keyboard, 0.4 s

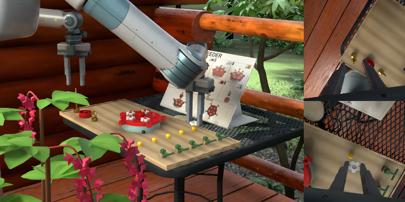R 160 501 1524, 0 100 0, 80 0 -61, 33. L -321 416 1781, 0 100 0, 98 0 -20, 49. Camera 1292, 0 27 96, 100 0 0

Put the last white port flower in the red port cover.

R> a76 r19 w40 e7 x12
